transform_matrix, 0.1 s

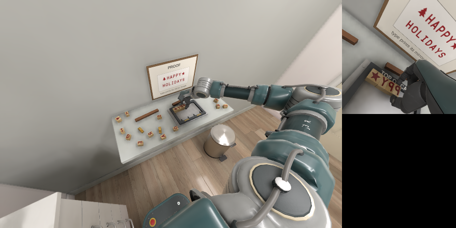R 510 -353 882, 1 -1 -100, 100 -3 1, 15, tips 15 26 124, 15 67 125, 7 45 63, -10 42 56, -22 41 51. Camera 120 -43 1383, 56 -31 -77, -49 -87 0
matrix: 0.028 1.000 0.008 0.510 1.000 -0.028 -0.008 -0.353 -0.007 0.008 -1.000 0.882; gripper: 0.015; thumb: 0.015 0.026 0.124; index: 0.015 0.067 0.125; middle: 0.007 0.045 0.063; ring: -0.010 0.042 0.056; little: -0.022 0.041 0.051

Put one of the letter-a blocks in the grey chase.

matrix: 0.029 1.000 0.008 0.509 1.000 -0.029 -0.008 -0.353 -0.007 0.008 -1.000 0.884; gripper: 0.017; thumb: 0.015 0.025 0.124; index: 0.015 0.069 0.125; middle: 0.007 0.043 0.070; ring: -0.010 0.040 0.060; little: -0.021 0.040 0.056
